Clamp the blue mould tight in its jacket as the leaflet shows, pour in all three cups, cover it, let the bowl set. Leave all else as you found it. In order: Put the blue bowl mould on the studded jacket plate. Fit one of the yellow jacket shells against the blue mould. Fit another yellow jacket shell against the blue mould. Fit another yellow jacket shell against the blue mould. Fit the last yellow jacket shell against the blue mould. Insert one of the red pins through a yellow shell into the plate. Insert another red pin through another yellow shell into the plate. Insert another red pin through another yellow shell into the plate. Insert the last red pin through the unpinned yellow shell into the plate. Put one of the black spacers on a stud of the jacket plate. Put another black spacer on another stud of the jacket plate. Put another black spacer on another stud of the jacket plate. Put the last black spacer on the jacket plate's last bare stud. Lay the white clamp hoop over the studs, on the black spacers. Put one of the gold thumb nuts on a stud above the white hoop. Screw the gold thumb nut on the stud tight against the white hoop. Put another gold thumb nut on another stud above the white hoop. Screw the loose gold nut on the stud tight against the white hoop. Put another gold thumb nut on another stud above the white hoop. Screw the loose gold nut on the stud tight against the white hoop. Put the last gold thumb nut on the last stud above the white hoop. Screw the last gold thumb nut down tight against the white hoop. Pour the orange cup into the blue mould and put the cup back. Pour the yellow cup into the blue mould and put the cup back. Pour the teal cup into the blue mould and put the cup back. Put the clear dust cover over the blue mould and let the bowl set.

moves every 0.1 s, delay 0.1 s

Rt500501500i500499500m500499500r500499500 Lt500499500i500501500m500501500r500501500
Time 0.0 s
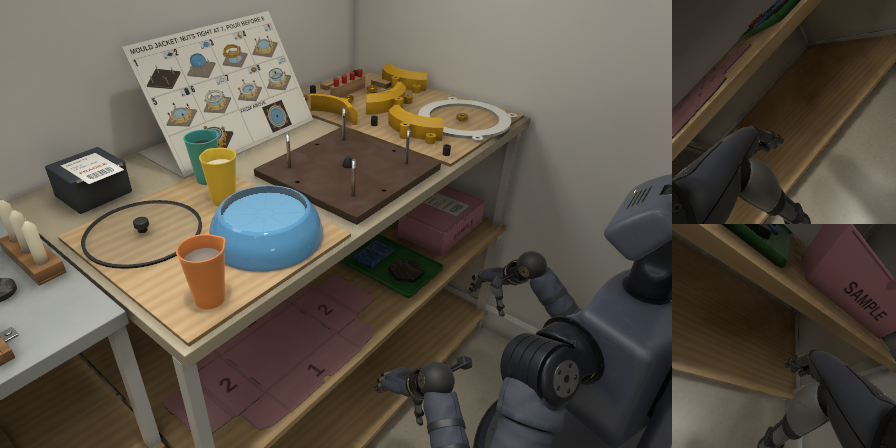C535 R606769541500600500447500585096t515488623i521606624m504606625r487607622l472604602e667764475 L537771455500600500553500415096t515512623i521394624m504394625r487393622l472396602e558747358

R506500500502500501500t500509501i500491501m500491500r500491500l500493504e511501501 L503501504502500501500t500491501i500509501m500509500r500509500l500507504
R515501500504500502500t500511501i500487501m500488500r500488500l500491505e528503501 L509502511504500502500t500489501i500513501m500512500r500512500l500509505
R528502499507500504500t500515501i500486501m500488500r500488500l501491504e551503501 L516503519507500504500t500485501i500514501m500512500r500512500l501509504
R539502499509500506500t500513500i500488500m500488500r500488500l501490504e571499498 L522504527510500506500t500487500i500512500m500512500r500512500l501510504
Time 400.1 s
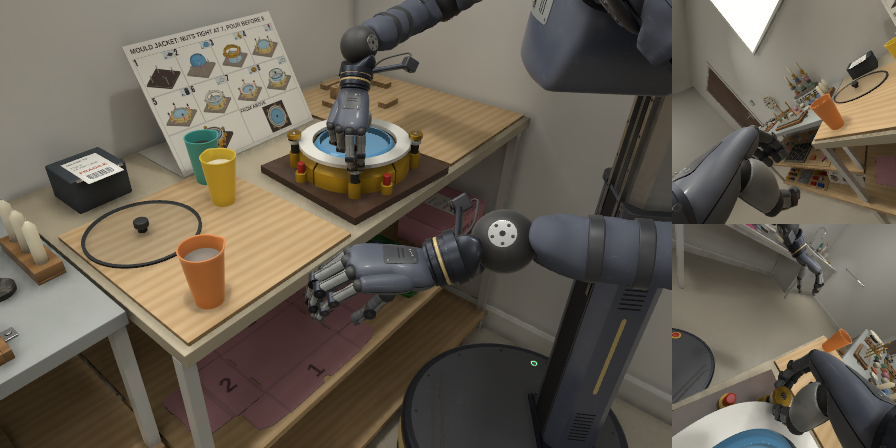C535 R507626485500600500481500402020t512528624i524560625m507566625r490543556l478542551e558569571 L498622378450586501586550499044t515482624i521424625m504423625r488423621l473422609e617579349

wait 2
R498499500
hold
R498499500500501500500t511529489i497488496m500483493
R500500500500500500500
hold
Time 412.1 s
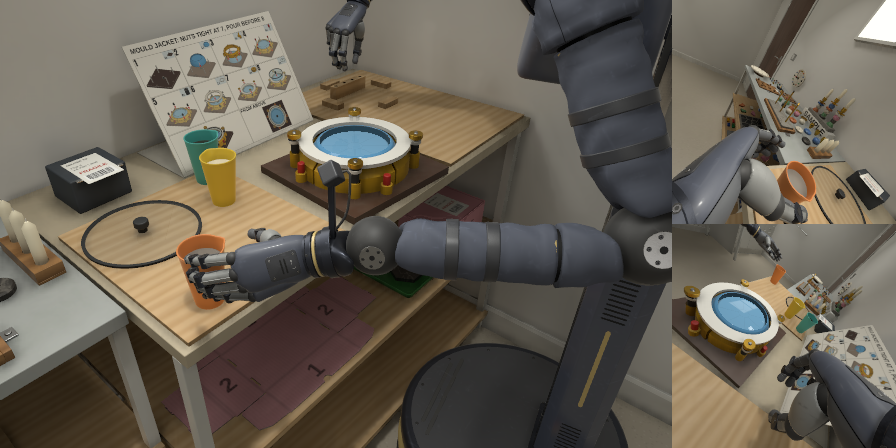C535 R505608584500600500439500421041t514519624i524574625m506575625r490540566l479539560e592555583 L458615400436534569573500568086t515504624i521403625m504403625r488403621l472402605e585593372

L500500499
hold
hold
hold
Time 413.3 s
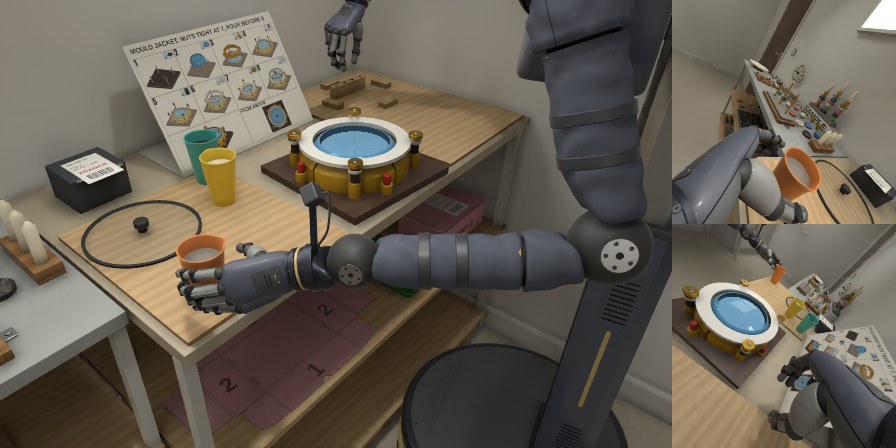C535 R505608584500600500439500421041t514519624i524574625m506575625r490540566l479539560e592555583 L451627407436534569573500569086t515504624i521403625m504403625r488403621l472402605e579599379

L490510511t500494500i500505500r500505500l500501501
L494505507t500494500i500505500m500505500r500505500l500504502
Lt500494500i500505500m500505500r500505500l500504502
Lt500494500i500505500m500505500r500505500
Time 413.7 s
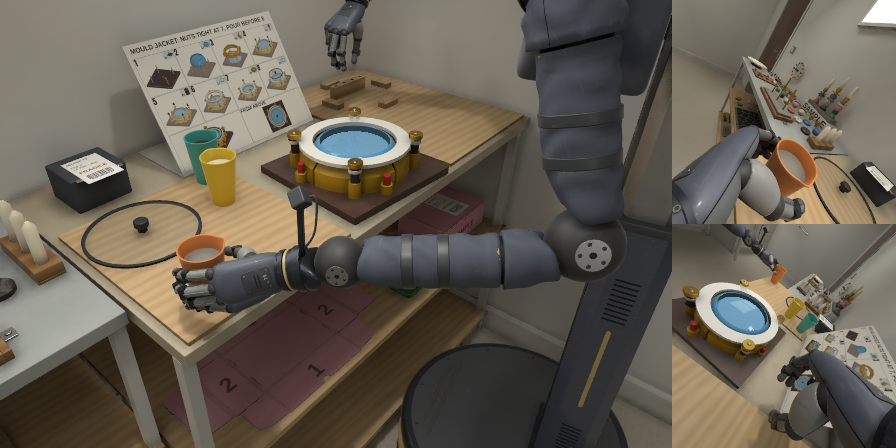C535 R505608584500600500439500421041t514519624i524574625m506575625r490540566l479539560e592555583 L447630411436534569573500569070t515495624i521410625m504410625r488410621l472404606e574602384

L501500499t500495500i500505500m500505500r500505500l500504502
Lt500495500i501500500m500505500r500505500l500504502
Lt500498500i500501500m501500500r500505500l500506502
Lt500492500i500504500m500501500l501508501
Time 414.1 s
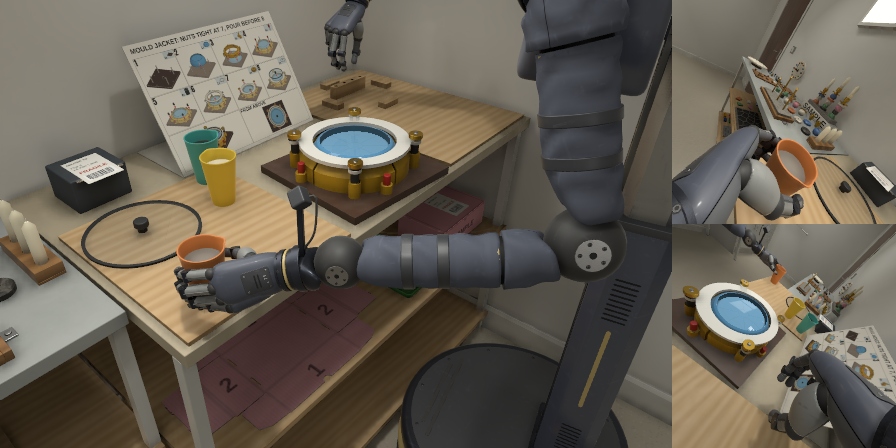C535 R505608584500600500439500421041t514519624i524574625m506575625r490540566l479539560e592555583 L447630411436534568573500569063t515492624i521412625m504414625r488416621l472409609e574602384

Lt501485499i499508500m500503500l500506500
Lt501481499i500510500m500505500
Lt501483499r500502500
Lt500482498i500511499m500506499r500503500l500501499
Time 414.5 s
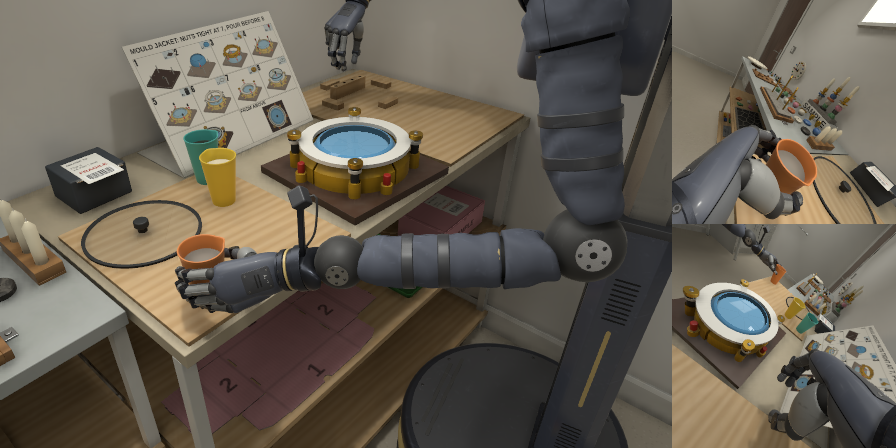C535 R505608584500600500439500421041t514519624i524574625m506575625r490540566l479539560e592555583 L447630411436534568573500569059t516488624i521414625m504415625r488417621l473417610e574602384

Lm500506499
Lt500484498r500503500
Li500510500r500503500
hold
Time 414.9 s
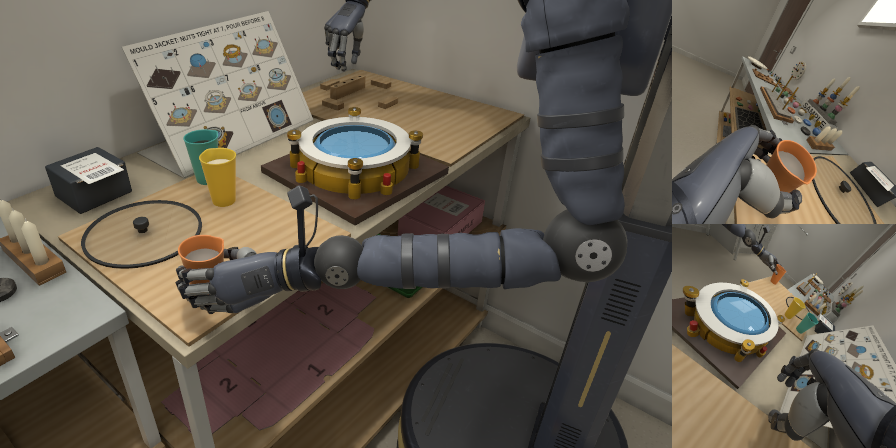C535 R505608584500600500439500421041t514519624i524574625m506575625r490540566l479539560e592555583 L447630411436534568573500569055t515487624i521416625m504417625r488419622l473419609e574602384

Lt500483498i500511500m500506500r500503500l500502500
L500499500
L500495500
L500491500t501483498m500506499r500503499l500501500
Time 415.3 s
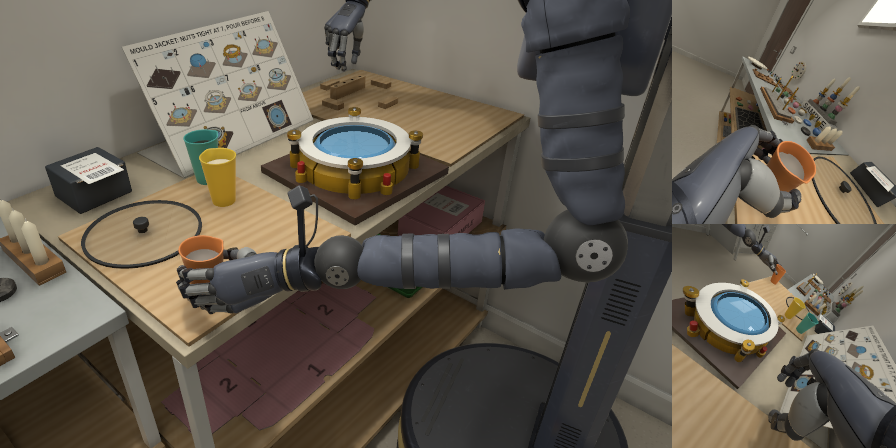C535 R505608584500600500439500421041t514519624i524574625m506575625r490540566l479539560e591555583 L448630411436534568573500569053t514485624i521417625m504418626r488420622l473420609e574602384

L500487500
L500486500
L500485500
L500488500t504484498r500503500
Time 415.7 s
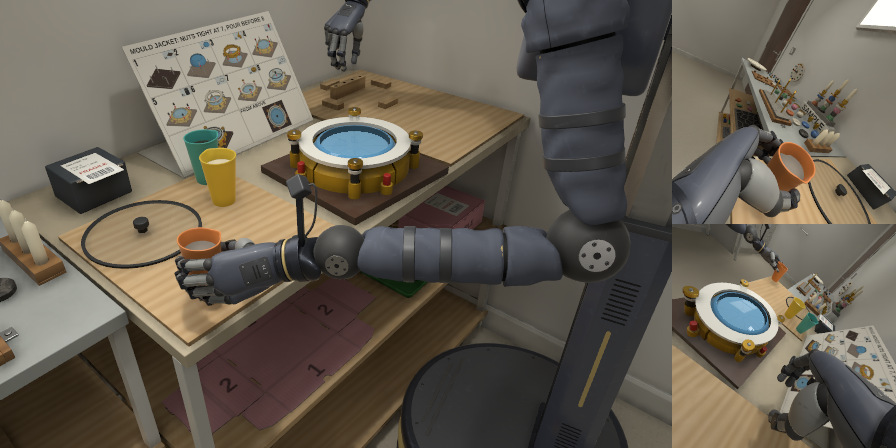C535 R505608584500600500439500421041t514519624i524574625m506575625r490540566l479539560e591555583 L447626411436534568573500569051t513484624i521418626m504419625r488421621l473421609e575602384

L501493500
L501497500
hold
hold
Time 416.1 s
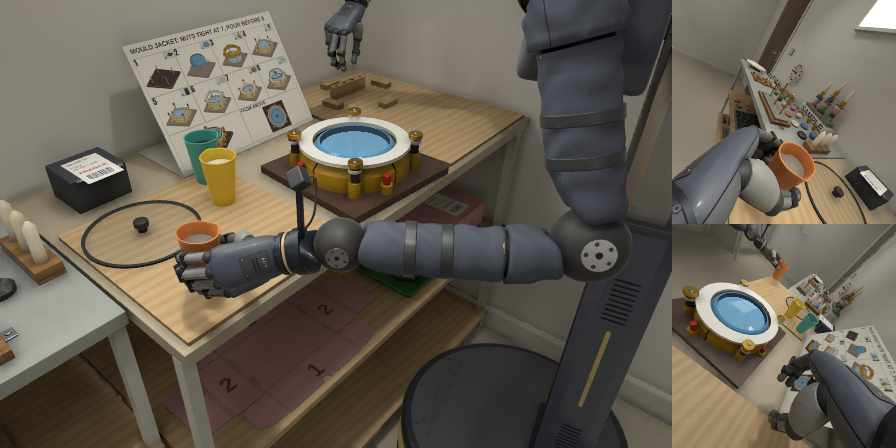C535 R505608584500600500439500421041t514519624i524574625m506575625r490540566l479539560e592555583 L447622411436534568573500569050t515484624i521418626m504419625r488422621l473421609e575601383

Lt502484497i500511499m500506499r500503500l500502500
Le499498494
Lt502486498l500502500e497496488
Li500510499e497495485
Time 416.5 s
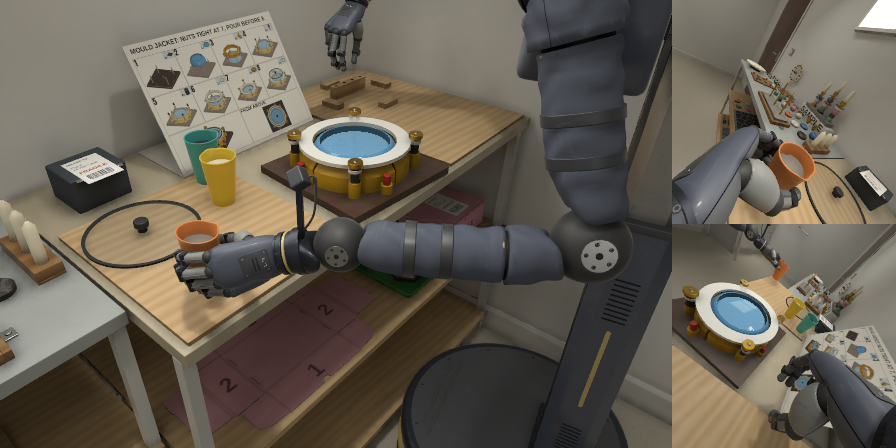C535 R505608584500600500439500421041t514519624i524574625m506575625r490540566l479539560e592555583 L447622411436534568573500569049t515483624i521419626m504420625r487422622l473422609e575601382

Lt502487498i500509499e496494485
L500499500e496494485
Lt501487498m500504499e495494485
Le495493485
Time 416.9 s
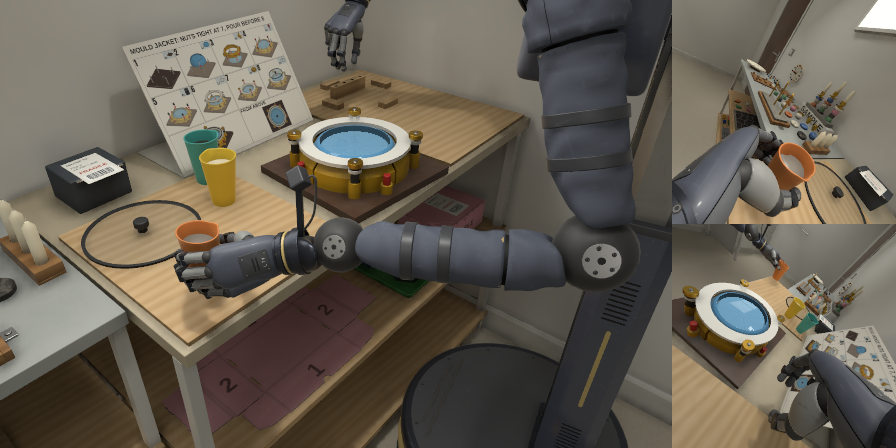C535 R505608584500600500439500421041t514519624i524574625m506575625r490540566l479539560e592555583 L447622411436534568573500569049t515484624i521419625m504420625r487423622l473423609e573599376

Le494492484
Le493491483
L502498503e495493487
L506496511499501501500e501498497
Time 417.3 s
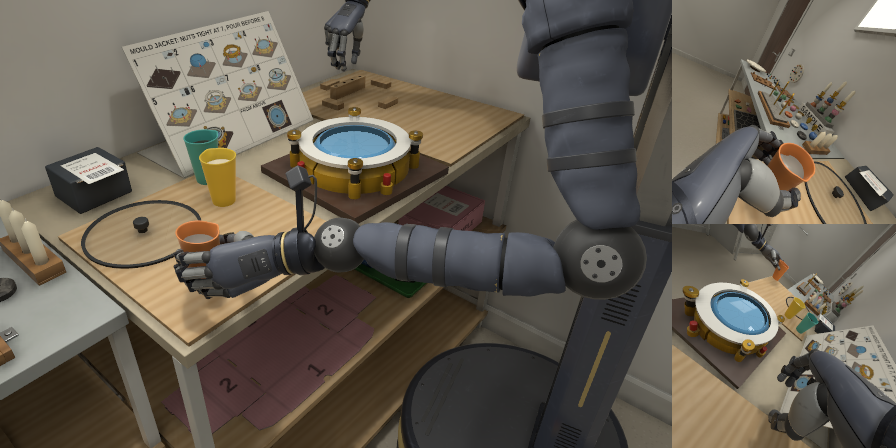C535 R505608584500600500439500421041t514519624i524574625m506575625r490540566l479539560e592555583 L447622411436534568573500569049t514484624i521419625m503420625r487423622l473423609e571596370

L511493521498502502500e506503505
L515491530498502502500e509505510
L518489537497503502500
L521488543497504502500
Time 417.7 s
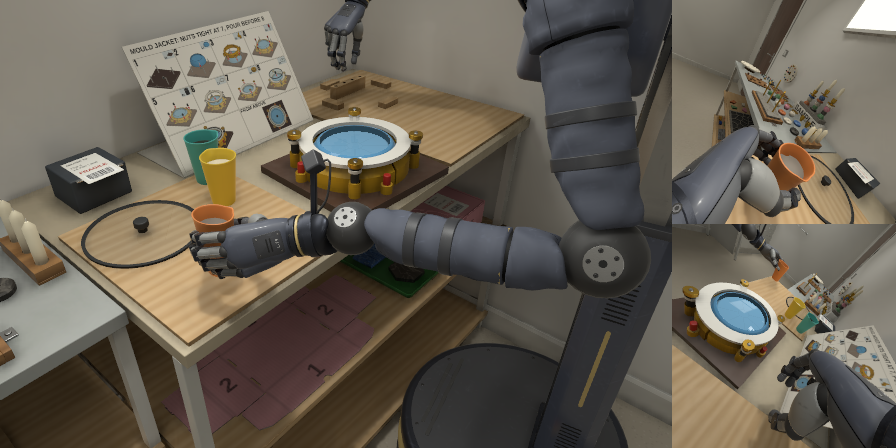C535 R505608584500600500439500421041t514519624i524574625m506575625r490540566l479539560e591555583 L453620421437535569575504567049t514484624i521419625m503420625r487423622l473423609e573596371

L523488546497504503500
L523487547497504503500e512507522
L523486548496505503500e505504513
L523487548496505503500e500503509
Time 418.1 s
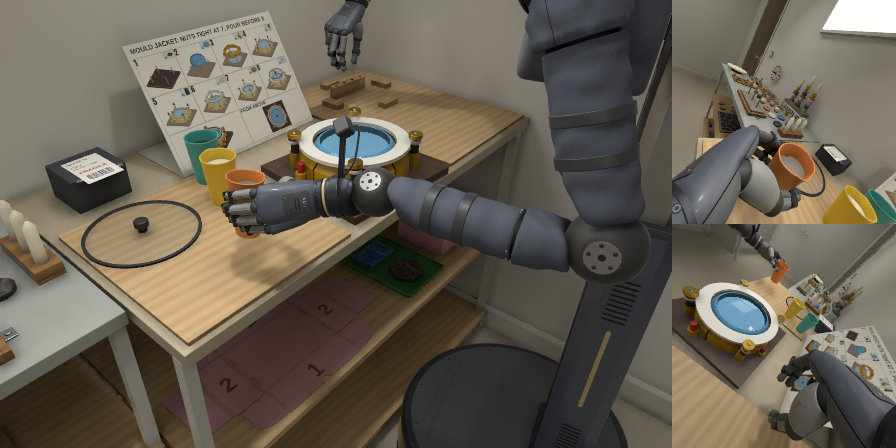C535 R505608584500600500439500421041t514519624i524574625m506575625r490540566l479539560e592555583 L462615441439536571578510562049t514484624i521419625m503420625r487423622l473423609e578599380

L523488547497505503500e495504506
L523487547497505503500e490504504
L523487547497505503500e487505506
L523487547497504503500e483506509
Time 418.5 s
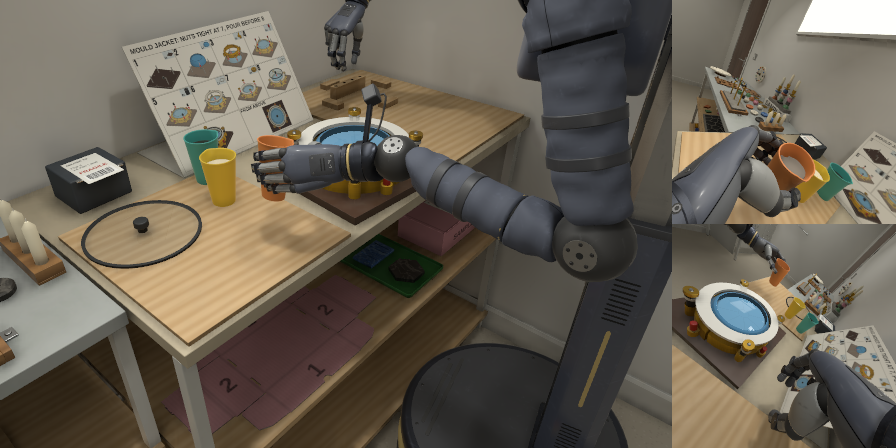C535 R505608584500600500439500421041t514519624i524574625m506575625r490540566l479539560e591555583 L473609462443537573582517555049t514484624i521419625m503420625r487423622l473423609e577601383

L524487547496504503500e480507511
L524487547496505503500e480508515
L523487546497505502500e475508518
L523487546497505502500e468507519
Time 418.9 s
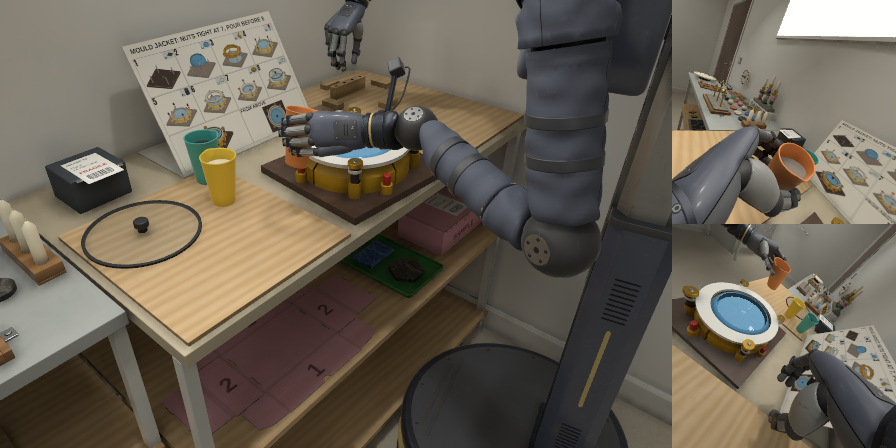C535 R505608584500600500439500421041t514519624i524574625m506575625r490540566l479539560e591555583 L483604483446539574584523549049t514484624i521420625m503420625r487423622l473423609e569604389

L521488543497505503500t503487498i500508499e465505520
L518490538497504503500e468503521
L515492530497503502500t501486498l500501500e477502520
L511493522e490501517
